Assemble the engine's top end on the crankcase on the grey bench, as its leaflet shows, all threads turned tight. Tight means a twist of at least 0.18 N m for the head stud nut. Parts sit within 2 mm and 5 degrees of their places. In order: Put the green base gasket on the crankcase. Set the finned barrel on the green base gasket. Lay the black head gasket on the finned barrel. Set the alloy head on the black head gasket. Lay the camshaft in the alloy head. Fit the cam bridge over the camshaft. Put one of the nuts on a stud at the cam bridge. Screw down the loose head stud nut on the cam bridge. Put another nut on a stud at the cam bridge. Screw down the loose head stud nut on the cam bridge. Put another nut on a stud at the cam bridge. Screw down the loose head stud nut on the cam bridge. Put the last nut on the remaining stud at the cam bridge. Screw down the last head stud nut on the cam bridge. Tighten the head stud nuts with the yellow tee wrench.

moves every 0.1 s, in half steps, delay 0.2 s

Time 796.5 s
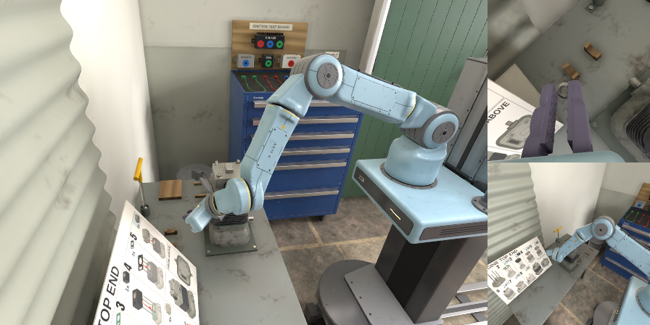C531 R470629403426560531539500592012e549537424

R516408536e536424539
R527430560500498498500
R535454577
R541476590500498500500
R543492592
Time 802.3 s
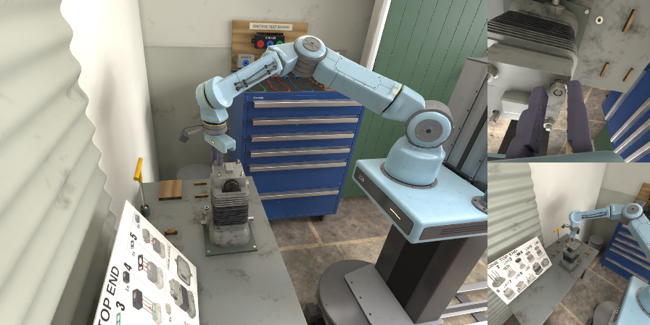C531 R485613438500600501431499572022e552544482

R497502490500390500500e491546509
R499500490500390500500e491544507
R503500490502392500500e493542507
R503500492502396500500e497528506
R505500495500406500500e496524503
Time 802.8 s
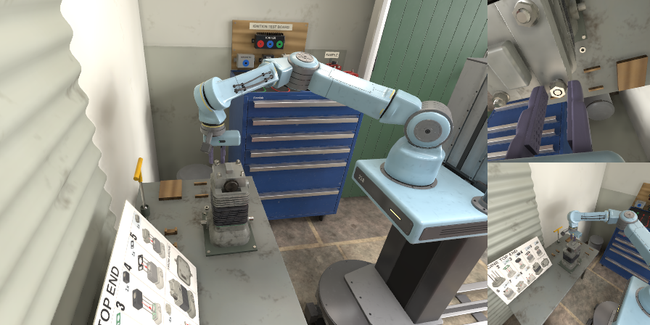C531 R485613436500600501406500466022e549558486

R507500493500406500500
R507502495500400500500
R508502497500396500500e497544508
R510500499500392500500e497550508
R508500501500390500500e499544506
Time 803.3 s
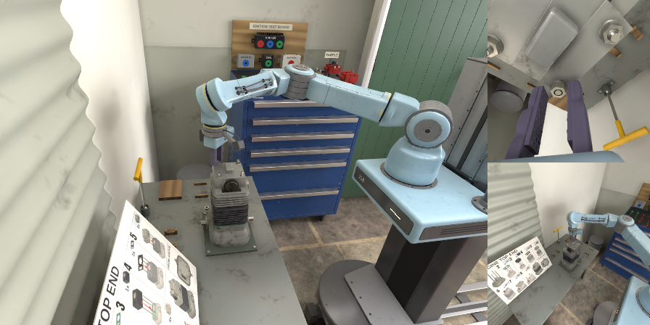C531 R486614434500600501473501404022e548567487

R508500501500390500500e498544502
R508502503500404500478e500542504
R501502506500448502500
R497500506500484500500
R498500502
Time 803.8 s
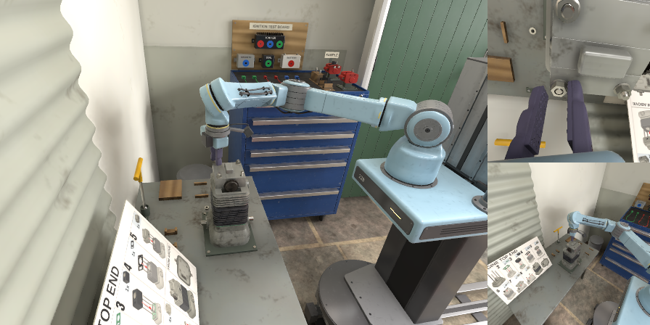C531 R488614434500600501562501422018e548577488

hold
hold
hold
hold
R496500500500546500500
R494500497500590500500e504464502
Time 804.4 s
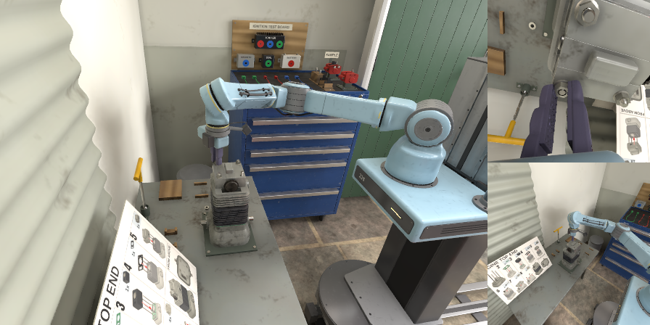C531 R488614435500600501564501423012e548577488

R494500499500604500500
R494500499500608500500e500458496
R494500501502608500500
R494500501500606500500e503456494
R496500503500604500500
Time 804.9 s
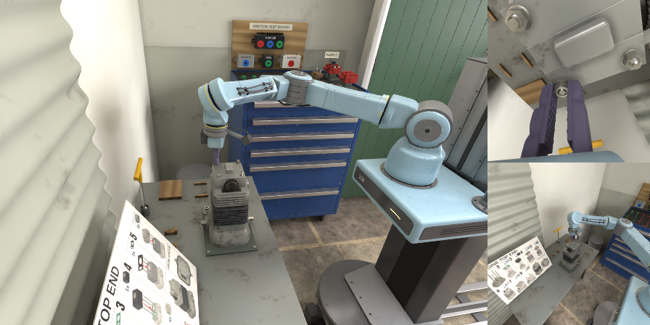C531 R487614435500600501486501401012e548569488

R496500503500604500500e503456490
R498500504500604500500
R498500504500604500500e505462491
R499500506500606500500
R499500506500606500500e505462489
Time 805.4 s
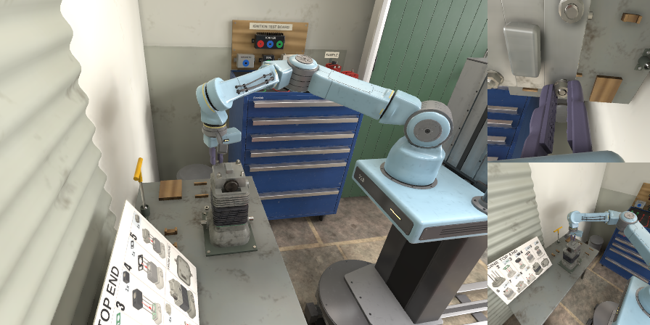C531 R486614436499600501409500458012e550556486

R502500504500606500500
R501500504500606500500
R503500504500604500500e506462483
R504500502500604500500
R504500502500604500500
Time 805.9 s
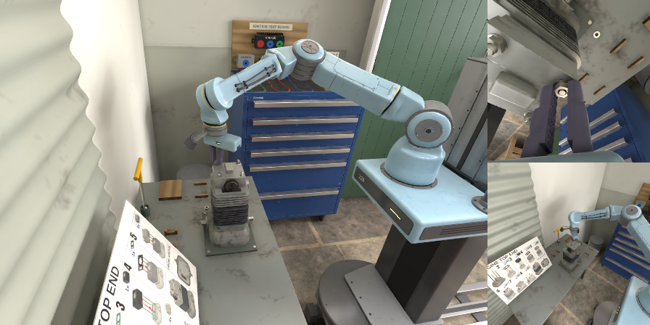C531 R486614438499600501423499563012e552543481

R506500501500606500500
R506500501500602500500e507466477
R506500499500602500500
R504500499500606500500
R504500497500606500500
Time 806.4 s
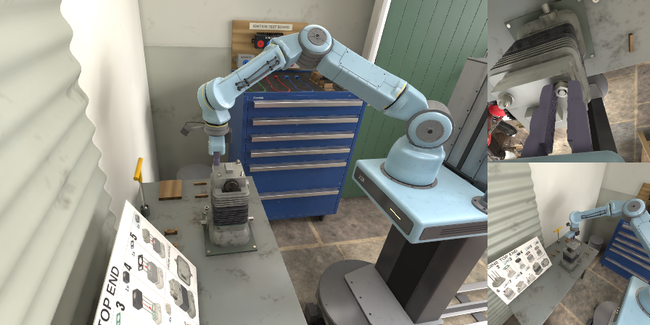C531 R487614438500600501511499599012e554533474

R504500497500604500500
R503500494500606500500e506476466
R503500494500602500500
R501500494500598500500
R501500494500596500500
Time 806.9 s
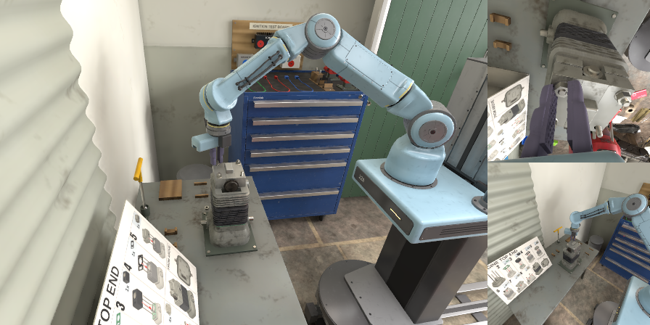C531 R488614438500600501585500553012e555527466

R499500494500596500500
R499500496502594500500
R498500496500596500500
R499500496500578500510
R498500498500540500509
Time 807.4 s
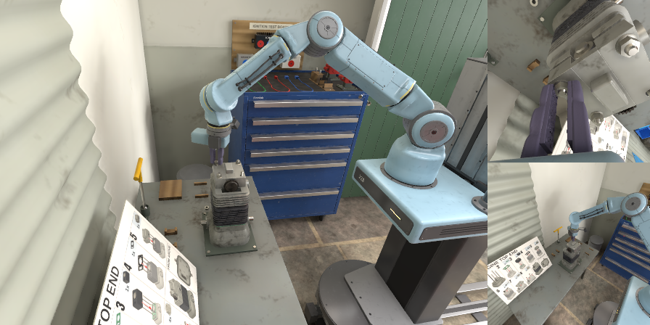C531 R488614436499600501594501466012e555525463

hold
hold
R502500502500480500500e498506516
R506500503500438500500
R507502505500406500500
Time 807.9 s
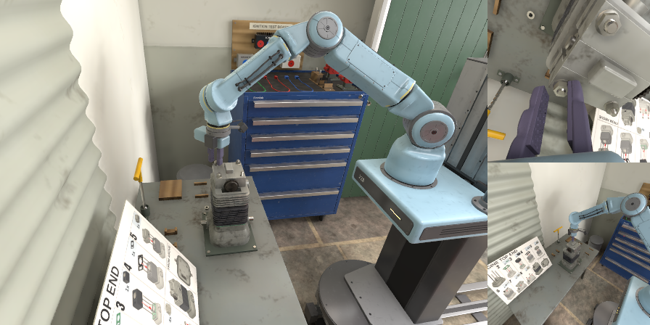C531 R488614436499600501585501447021e555525464

R505502507500394500500
R501500508500392500500e496530546
R499500508500394500500e496534546
R497500508500394500500e495536540
R495500507500394500500e496538536
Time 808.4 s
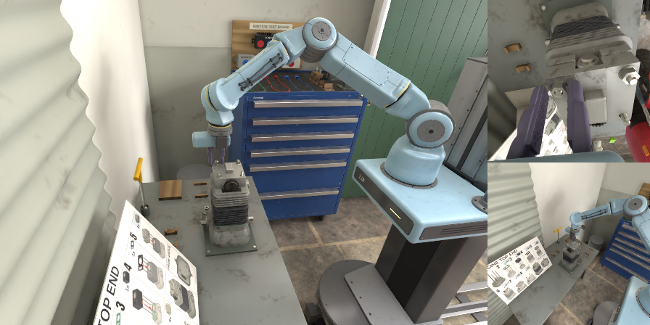C531 R489614437500600501596500530021e555530472

R493500507500396500500e494540532
R491500505500396500500e492542529
R492500503500394500500e491544525
R492502503500394500500e491544521
R492502499500394500500e490548517
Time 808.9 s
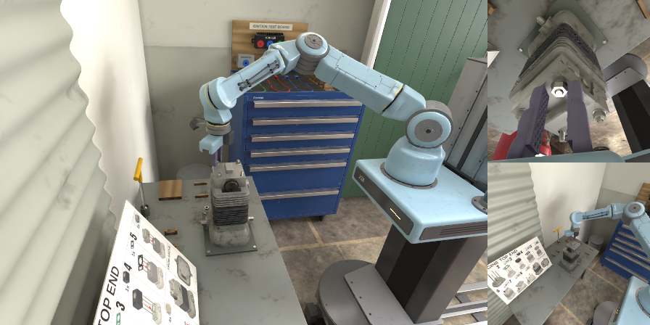C531 R487614439499600501516499599021e553543483

R490500497500394500500e490546513
R490500497500396500500e491544509
R493500495500394500500e489544505
R495502493500394500500e490544503
R495500491500396500500
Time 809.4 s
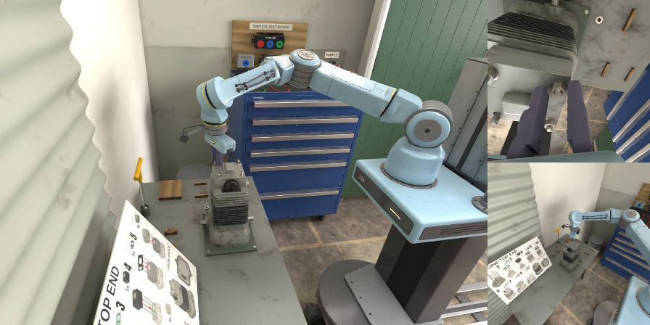C531 R485614438499600501432499574021e551553487

R497500490502394500500e488546497
R499502490502394500500e490546497
R501502490500394500500e492540497
R503500492500392500500e492544497
R505500493500392500500e494540497
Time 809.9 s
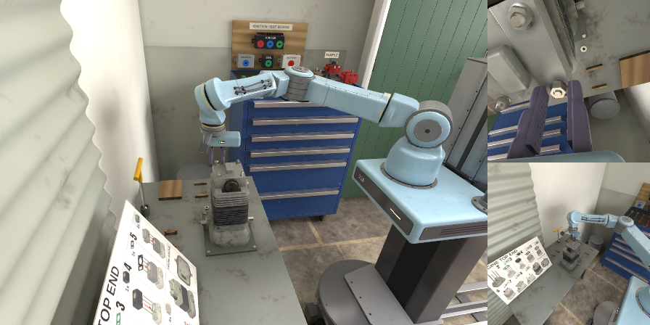C531 R484614436499600501401499483021e548565487

R505502493500396500500e495538495
R507500495502394500500e497542496
R508500501502394500500
R507502505500414500479
R504500502500458500500e500520504
